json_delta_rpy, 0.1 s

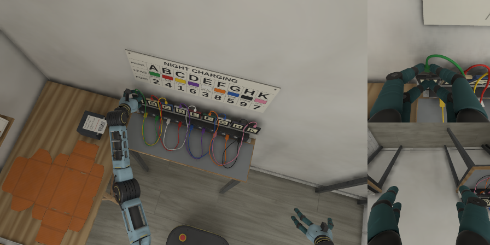R 391 -349 1056, 57 0 -82, 0 100 0, 112, tips 19 -66 131, 19 66 131, -19 66 131, -19 -66 131. L 727 521 1012, 79 0 -62, 0 -100 1, 5, tips 18 7 130, 19 -14 131, -19 -5 130, -19 5 130. Base. Camera 249 139 2227, 32 10 -94, 28 -96 0

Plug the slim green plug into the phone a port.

{"left": {"grip": 0.00}}
